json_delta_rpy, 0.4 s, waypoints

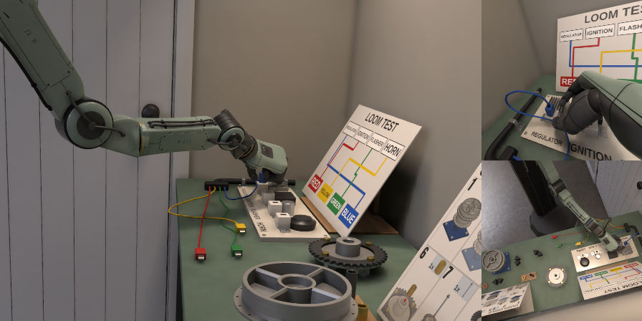R 817 106 72, 31 62 -72, 92 -40 5, 17, tips 18 31 149, 20 80 150, 8 52 87, -14 49 80. Base. Camera -59 -1164 431, 52 83 -20, 85 -52 5

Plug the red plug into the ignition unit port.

{"arm": {"position": {"x": -100.8, "y": -94.5, "z": 30.1}, "rotation": {"roll": -22.9, "pitch": 9.7, "yaw": -2.1}, "grip": 0.13, "thumb": {"thumb_x": 0.8, "thumb_y": 2.0, "thumb_z": 0.2}, "index": {"index_x": -0.4, "index_y": -0.2, "index_z": -0.1}, "middle": {"middle_x": -0.8, "middle_y": 0.0, "middle_z": 2.1}, "ring": {"ring_x": 0.0, "ring_y": -0.4, "ring_z": -0.4}}, "base": {"forward": -0.1, "left": 0.0, "turn_left": 0.0}}
